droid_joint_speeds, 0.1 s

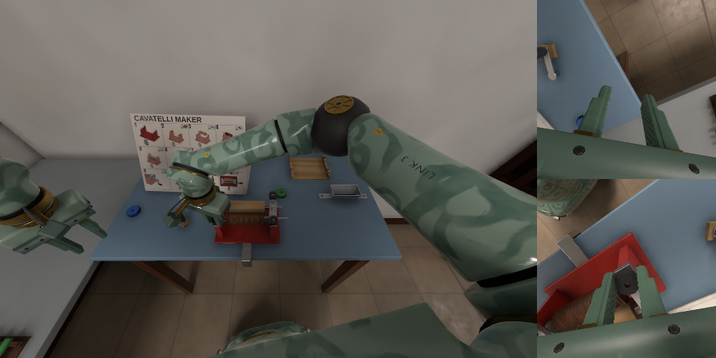R joints 98 -7 -112 78 -108 82 -88, 428 91 123, 1 -1 -100, 51 86 0, 24. L joints 122 74 -124 122 -117 92 -123, 387 353 196, 0 -1 -100, -62 79 -1, 36. Torso joints 336. Base. Camera 145 -13 591, 66 -13 -74, -19 -98 0

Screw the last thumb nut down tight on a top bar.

[-0.20, 0.08, 0.25, 0.01, -0.39, 0.30, 1.93, 1.00, 0.00, 0.00, 0.00, 0.00, 0.00, 0.00, 0.00, 0.67, 0.000, 0.000, 0.000, 0.00]
